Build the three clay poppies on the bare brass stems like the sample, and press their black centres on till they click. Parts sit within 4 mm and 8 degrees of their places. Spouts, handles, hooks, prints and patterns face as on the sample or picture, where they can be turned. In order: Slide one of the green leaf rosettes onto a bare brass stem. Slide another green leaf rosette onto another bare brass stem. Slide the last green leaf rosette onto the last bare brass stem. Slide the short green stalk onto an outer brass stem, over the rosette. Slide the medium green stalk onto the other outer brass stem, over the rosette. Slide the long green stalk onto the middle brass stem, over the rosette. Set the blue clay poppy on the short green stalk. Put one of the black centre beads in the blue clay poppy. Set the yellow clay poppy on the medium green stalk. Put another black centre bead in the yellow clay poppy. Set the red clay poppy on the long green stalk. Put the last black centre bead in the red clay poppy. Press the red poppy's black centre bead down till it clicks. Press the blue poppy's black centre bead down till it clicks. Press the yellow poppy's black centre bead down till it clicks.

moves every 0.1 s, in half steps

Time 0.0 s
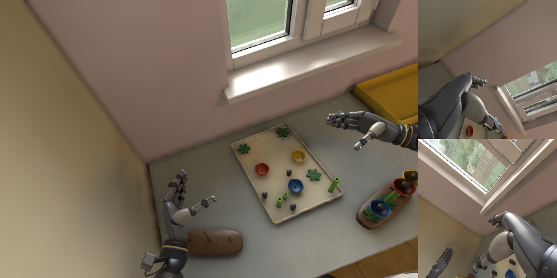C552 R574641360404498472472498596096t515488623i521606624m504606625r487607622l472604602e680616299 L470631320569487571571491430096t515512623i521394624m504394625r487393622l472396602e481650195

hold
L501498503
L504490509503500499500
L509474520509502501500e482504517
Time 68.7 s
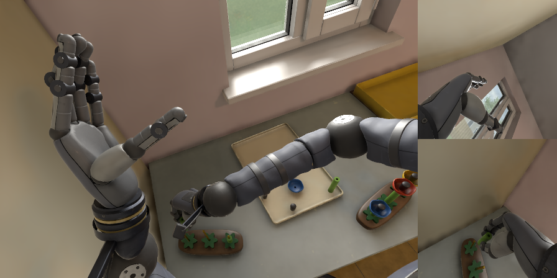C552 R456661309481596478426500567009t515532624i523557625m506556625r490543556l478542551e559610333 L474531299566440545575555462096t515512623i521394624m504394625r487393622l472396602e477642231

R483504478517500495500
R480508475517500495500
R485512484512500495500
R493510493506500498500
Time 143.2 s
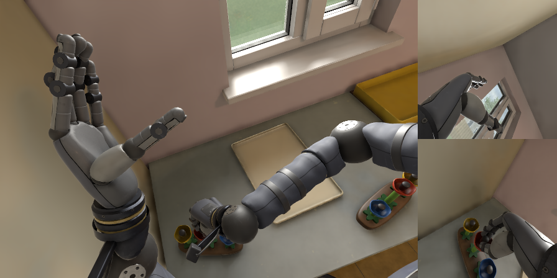C552 R468663304482598489438497579012t516531624i524558625m506558625r490543556l478542551e562614332 L474531299566440545575555462096t515512623i521394624m504394625r487393622l472396602e477642231

Rt500498500i500503500m500502500
Rt500498500i500503500m500503500
R500502500
Rt500499500
hold
Rt500498500
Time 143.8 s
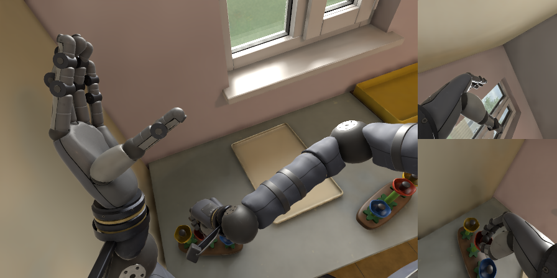C552 R468664304482598489438498579016t516529624i524561625m506560625r490543556l478542551e562614332 L474531299566440545575555462096t515512623i521394624m504394625r487393622l472396602e477642231

Rm500502501
hold
Rm500503501
hold
Rt500498500
hold
R500498500t501497501
R500486500m499503501
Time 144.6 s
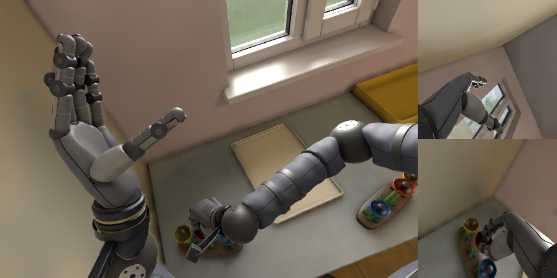C552 R468664304482598489438498579017t516528624i524561625m506561625r490543556l478542551e562614332 L474531299566440545575555462096t515512623i521394624m504394625r487393622l472396602e477642231

R500476500500498500500
R501476501501490501500t500501500i500503500m500502500r500499502l500499502
R503480500504482504500t499504500r500497504
R504484499507474507500m501500500r500498506l501498505
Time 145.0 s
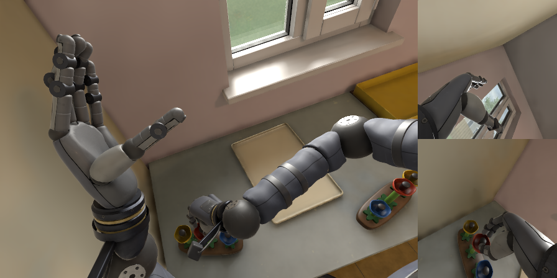C552 R469659304482598489435496575021t516527625i524563625m505564626r490542557l478541552e563612334 L474531299566440545575555462096t515512623i521394624m504394625r487393622l472396602e477642231

R504488499508470509500r500500504l501499504
R504488499507466507500r500500503l500500503e522478528
R503488500507466507500r500500502l500500502e522474531
R503488500508466509500r500500502e522478528
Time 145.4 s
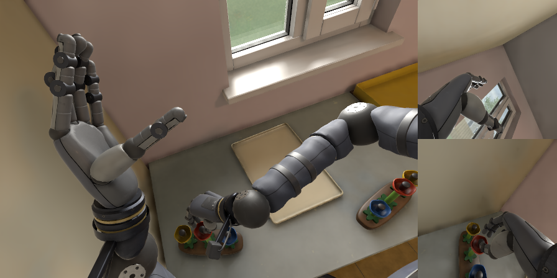C552 R469656304478597489418487555019t516530625i524564625m506564626r490541563l478540557e568608340 L474531299566441545575555462096t515512623i521394624m504394625r487393622l472396602e477642231

R504490499507470507500r500500502l501500502e520482522
R503494500502482506500r500500502
hold
R500500500500500500500l500499501
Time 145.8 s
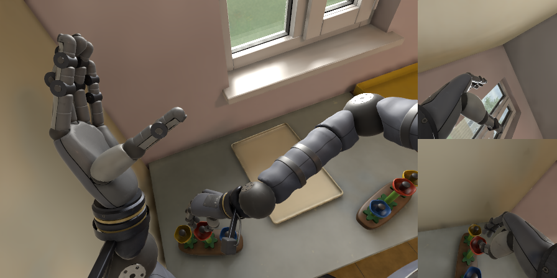C552 R470655304476596489411482543019t516530625i524564625m506564626r490541565l479540559e571606343 L474531299566441545575555462096t515512623i521394624m504394625r487393622l472396602e477642231

hold
hold
Ri500501500
Rt517506499i500511502m501507502r500500502
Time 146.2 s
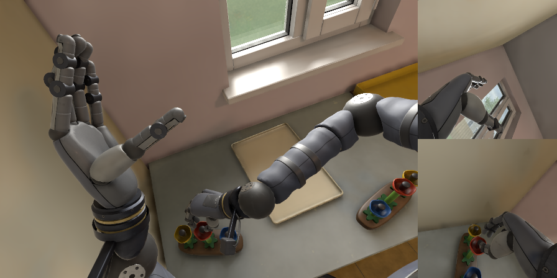C552 R469655304476596489411483543019t516530625i524564625m506564626r490541566l478539560e571605343 L474531299566440545575555462096t515512623i521394624m504394625r487393622l472396602e477642231

Rt540525490i503542497m501532505r500499518l501498506
Rt547543475i502560485m500562496r497527549l496511533
Rt530554461i501557475m498571479r492580544l486548543
Rt501550459r493598511l478577519
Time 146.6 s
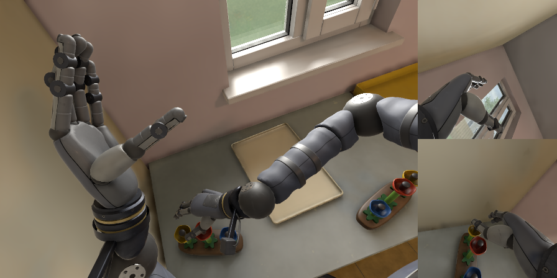C552 R469655304476596489411483543038t564562608i527616618m507614628r488553607l478543584e571605343 L474531299566440545575555462096t515512623i521394624m504394625r487393622l472396602e477642231

Rt488532473i500514489r497568485l485564494
Rt494511490m499506495l493534483
Rt499498502i496492507m499492506r500502498l500511491
Rt497484511i491461524m499451518r501473514l501495504
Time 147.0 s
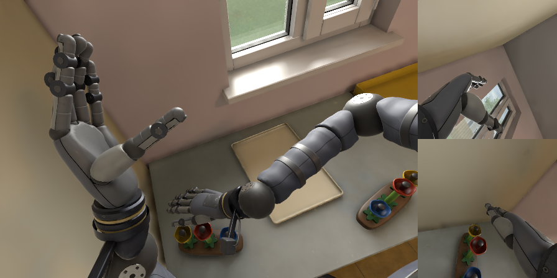C552 R469655304476596489411483543026t560600576i525637604m504645610r483639604l458619589e571605343 L474531299566440545575555462096t515512623i521394624m504394625r487393622l472396602e477642231

Rt486470513i492429524m500410498r504423507l508455515
Rt474460505i495428512m502415459r506412473l516425493
Rt469460494i499450499m503453453r506440448l516436464
Rt479475493r503480458l517472462
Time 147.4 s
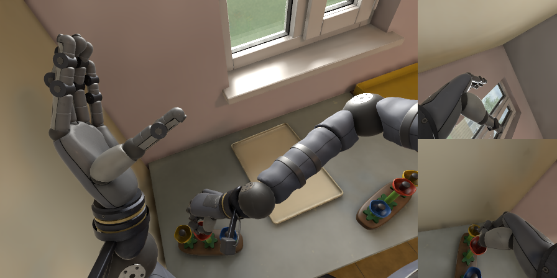C552 R469655304476596489411483543000t534559586i516557627m506545585r489543584l474543583e571605343 L474531299566440545575555462096t515512623i521394624m504394625r487393622l472396602e477642231

Rt489486497m500498493r501497482l504495478
Rt495496498i501495499m500500495
R500502500t497497498m500500496l500500496
R500508500t498498499
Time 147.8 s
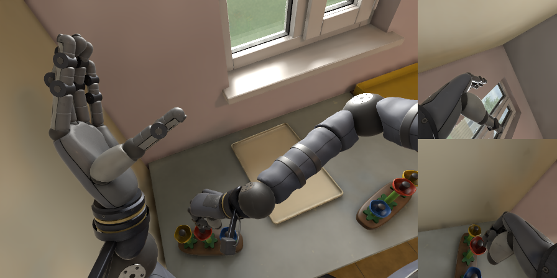C552 R469655304476596489411483543000t522545582i517549625m506544576r490540567l477538561e571605343 L474531299566440545575555462096t515512623i521394624m504394625r487393622l472396602e477642231

R500516500t499499499
R500520500
R501520499
R501520499
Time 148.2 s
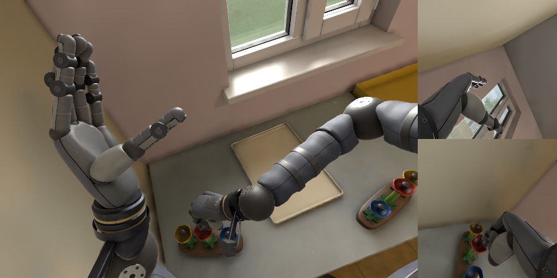C552 R469658304476596489411483543000t521544580i517548625m506544575r490540567l478538560e571608342 L474531299566440545575555462096t515512623i521394624m504394625r487393622l472396602e477642231

R500520500
R500520500i500499500
R503528500i500501500
R503538500
